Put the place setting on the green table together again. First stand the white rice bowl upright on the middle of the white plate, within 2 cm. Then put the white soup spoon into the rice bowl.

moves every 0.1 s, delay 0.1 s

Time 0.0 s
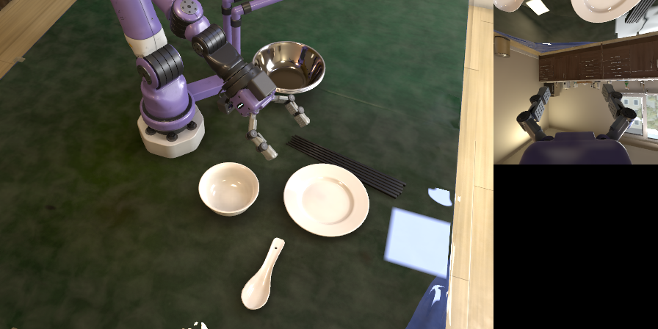C554 R522643367564556447562503579082

hold
R496503502501501500500
R489509504504502500500
R482514506511506499500
R476519508522512499460
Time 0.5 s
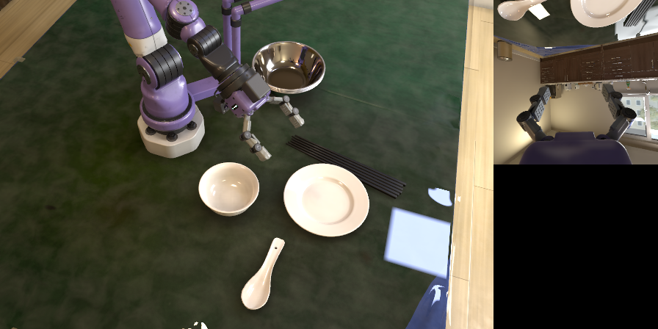C554 R518646369562559449565496576082

R473522509529516498500
R474521510532517497500
R475520510533517497500
R475520509533518498500
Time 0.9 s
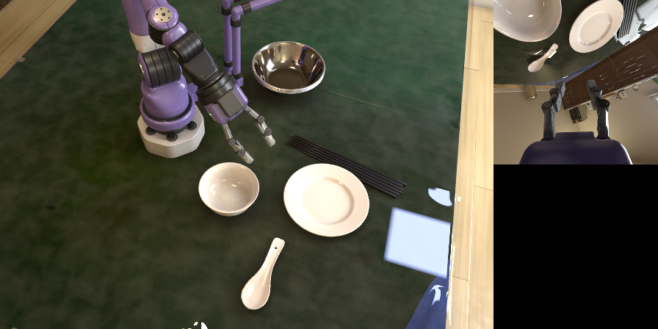C554 R506655373555577467580463547042

R475520510533518498500
R476519510533517497500
R476519510534518497500
R476519510534518497500
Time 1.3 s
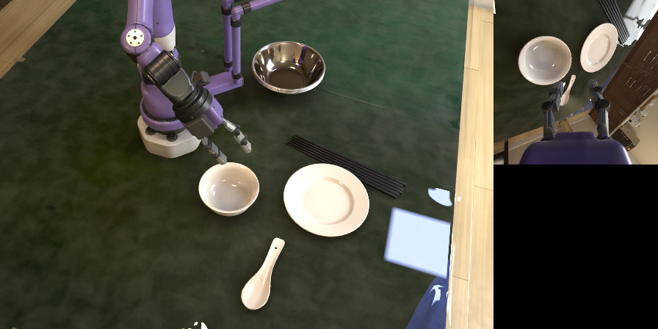C554 R495664378553585494585447500042

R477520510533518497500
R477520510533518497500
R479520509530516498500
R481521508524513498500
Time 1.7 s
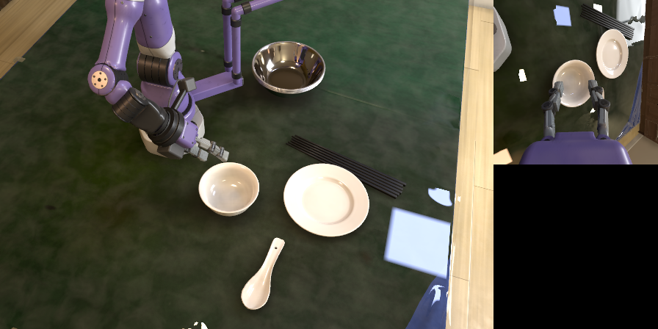C554 R485673382559578520576455454042

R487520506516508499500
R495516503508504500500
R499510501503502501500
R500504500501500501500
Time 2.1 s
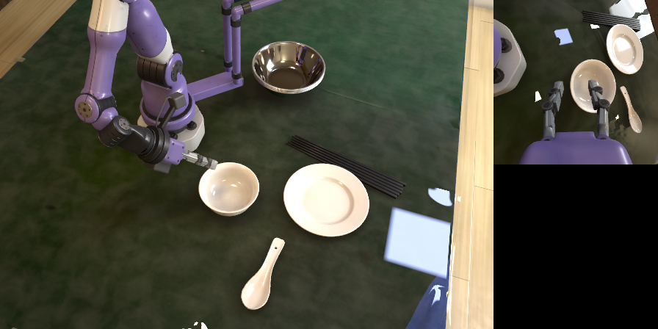C554 R482680384562574527571462441042

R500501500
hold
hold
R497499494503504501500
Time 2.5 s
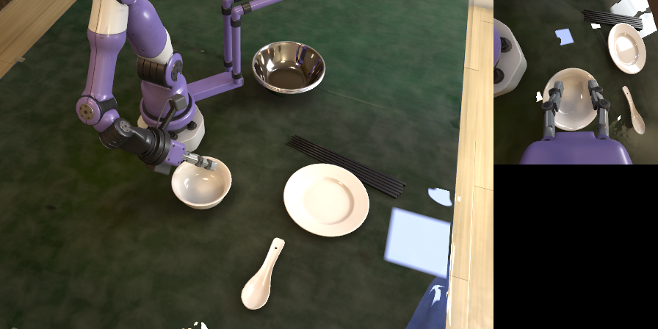C554 R482680384561574528572462441042

R495498487507510501500
R493497483513519503500
R492497481520528505500
R491497479524533505500
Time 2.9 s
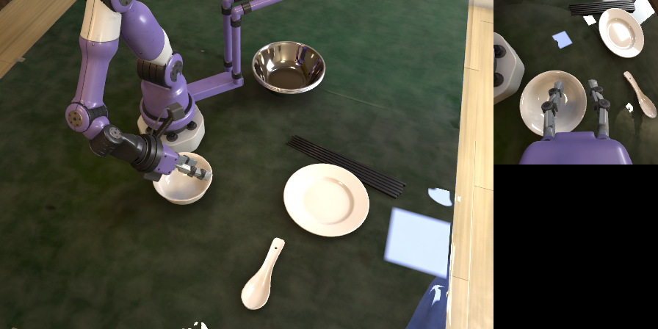C554 R479679376565572524553480418042

R491497478525535505500
R491498479525535505500
R492499479524534505500
R493500480522530505500
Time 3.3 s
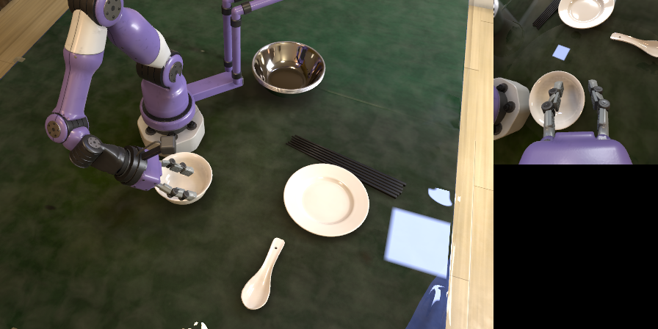C554 R475678367570569515503518402042

R494502484518525504500
R497506490512517503500
R500509496507509501500
R501506499503504500500
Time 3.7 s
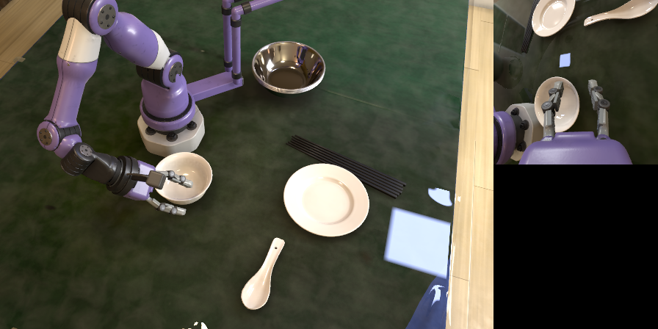C554 R474680362571570511477537410042

hold
hold
R495500501500500501500
R489502503500499502500
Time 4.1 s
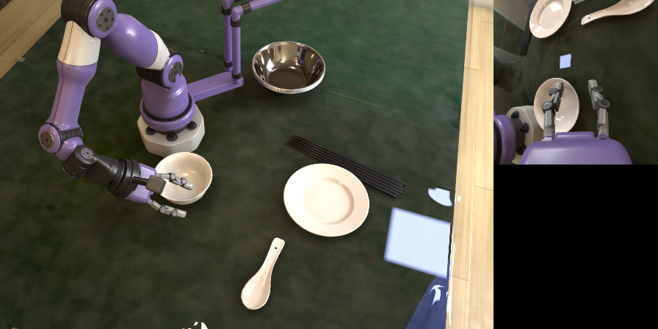C554 R473681362571570510475538411042

R484508506500498504500
R482514510501498505500
R490519510501499504500
R499520509501499502500
